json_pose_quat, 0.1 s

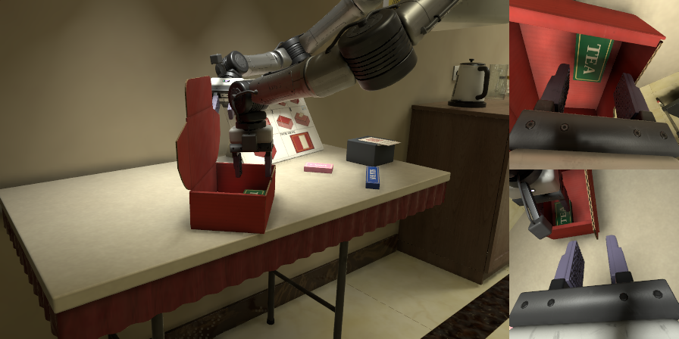R 540 -83 198, 21 74 -64, 96 -28 0, 31. L 484 95 81, -6 2 -100, -96 27 6, 59. Base. Camera 621 1006 338, -15 -95 -27, -99 15 1
{"right": {"position": [0.540, -0.083, 0.198], "rotation": [0.255, -0.724, -0.545, -0.338], "gripper": 0.031}, "left": {"position": [0.484, 0.095, 0.081], "rotation": [0.017, 0.604, -0.797, -0.025], "gripper": 0.059}, "base": [0.000, 0.000, 0.000]}

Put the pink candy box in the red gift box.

{"right": {"position": [0.540, -0.084, 0.198]}, "left": {"position": [0.466, 0.075, 0.113], "rotation": [0.019, 0.642, -0.766, -0.024]}}
